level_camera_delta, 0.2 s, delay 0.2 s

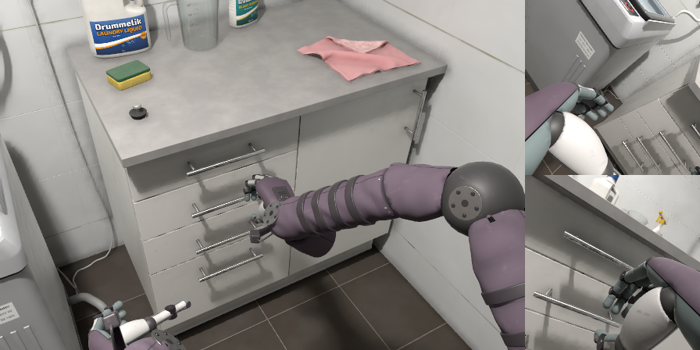R -15 788 817, -34 80 49, -22 -58 79, 29, tips 15 20 139, 21 64 140, 4 64 140, -12 65 136, -27 68 121. L -175 674 462, 36 36 86, 89 -41 -20, 114, tips 15 24 137, 21 -109 141, 4 -109 141, -13 -110 136, -28 -111 118. Camera 886, 1 65 76, 100 -1 0

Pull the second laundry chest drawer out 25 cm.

R464528534506489484501t500500500i500500500m500500500r500499500l500501500 L500500500500500500500
